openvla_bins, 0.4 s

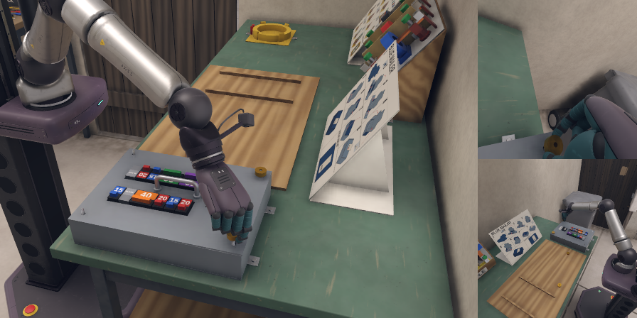R -9 134 815, 0 83 56, 56 47 -68, 10, tips 16 29 124, 15 63 125, 7 46 63, -10 43 55, -22 42 51. Base. Camera 672, 1 -83 -56

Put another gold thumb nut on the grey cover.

128 134 132 130 128 129 0 128 128 128 128 128 128 128 128 128 128 128 128 128 128 128 128 128 128
